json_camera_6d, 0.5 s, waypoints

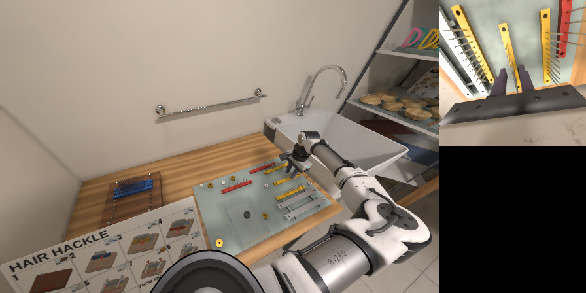R 359 137 744, -1 75 66, -38 -62 69, 26. Base. Camera 1418, 0 -75 -66
{"arm": {"position": [0.359, 0.137, 0.744], "rotation": [-0.925, 0.250, -0.288, -0.381, -0.616, 0.689], "gripper": 0.026}, "base": [0.000, 0.000, 0.000]}

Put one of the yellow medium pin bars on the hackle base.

{"arm": {"position": [0.359, 0.139, 0.746], "rotation": [-0.925, 0.255, -0.283, -0.381, -0.614, 0.692], "gripper": 0.000}, "base": [0.000, 0.000, 0.000]}
